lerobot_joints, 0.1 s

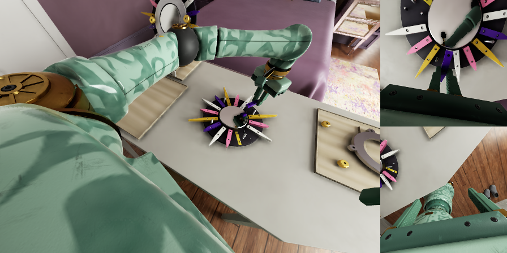R joints 122 43 -74 129 -110 129 -136, 384 -155 256, 0 0 -100, 0 -100 0, 110. L joints 98 23 -83 70 118 -111 67, 639 152 64, -1 0 -100, 26 97 0, 13. Torso joints 172. Base. Head 48 57. Camera 193 51 455, 36 40 -84, 74 -67 0
{"right_j1.pos": 122.2, "right_j2.pos": 42.7, "right_j3.pos": -73.5, "right_j4.pos": 128.9, "right_j5.pos": -110.4, "right_j6.pos": 129.5, "right_j7.pos": -135.8, "right_grip.pos": 100, "left_j1.pos": 98.4, "left_j2.pos": 23.3, "left_j3.pos": -82.9, "left_j4.pos": 69.6, "left_j5.pos": 117.8, "left_j6.pos": -111.1, "left_j7.pos": 67.0, "left_grip.pos": 12, "t1.pos": 172.5, "forward.pos": 0.0, "left.pos": 0.0, "turn_left.pos": 0.0, "pan.pos": 47.9, "tilt.pos": 57.1}

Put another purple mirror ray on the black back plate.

{"right_j1.pos": 122.1, "right_j2.pos": 42.7, "right_j3.pos": -73.5, "right_j4.pos": 128.9, "right_j5.pos": -110.4, "right_j6.pos": 129.4, "right_j7.pos": -135.8, "right_grip.pos": 100, "left_j1.pos": 97.8, "left_j2.pos": 22.0, "left_j3.pos": -82.5, "left_j4.pos": 68.0, "left_j5.pos": 116.8, "left_j6.pos": -110.3, "left_j7.pos": 65.4, "left_grip.pos": 0, "t1.pos": 172.5, "forward.pos": 0.0, "left.pos": 0.0, "turn_left.pos": 0.0, "pan.pos": 47.8, "tilt.pos": 57.0}
